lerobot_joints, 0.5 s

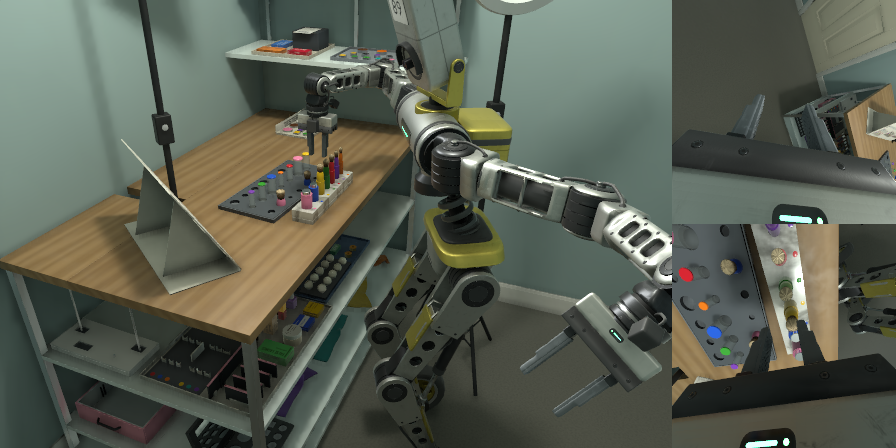R joints 105 87 -100 129 -86 93 -21, 313 -339 975, 1 0 -100, -89 45 0, 33. L joints 85 129 -73 50 128 -88 -37, 63 757 1089, 71 4 -70, 45 -80 41, 50. Torso joints 404. Base. Camera 360 1239 1606, -6 -87 -49, -100 7 0
{"right_j1.pos": 105.1, "right_j2.pos": 86.7, "right_j3.pos": -99.8, "right_j4.pos": 129.0, "right_j5.pos": -86.1, "right_j6.pos": 93.4, "right_j7.pos": -20.9, "right_grip.pos": 30, "left_j1.pos": 85.2, "left_j2.pos": 128.6, "left_j3.pos": -73.2, "left_j4.pos": 49.7, "left_j5.pos": 127.6, "left_j6.pos": -88.2, "left_j7.pos": -36.7, "left_grip.pos": 46, "t1.pos": 404.4, "forward.pos": 0.0, "left.pos": 0.0, "turn_left.pos": 0.0}

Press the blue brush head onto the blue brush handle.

{"right_j1.pos": 99.4, "right_j2.pos": 90.6, "right_j3.pos": -101.0, "right_j4.pos": 112.6, "right_j5.pos": -90.7, "right_j6.pos": 88.7, "right_j7.pos": -41.2, "right_grip.pos": 36, "left_j1.pos": 85.3, "left_j2.pos": 128.6, "left_j3.pos": -73.2, "left_j4.pos": 49.7, "left_j5.pos": 127.6, "left_j6.pos": -88.2, "left_j7.pos": -36.7, "left_grip.pos": 46, "t1.pos": 404.4, "forward.pos": 0.0, "left.pos": 0.0, "turn_left.pos": 0.0}
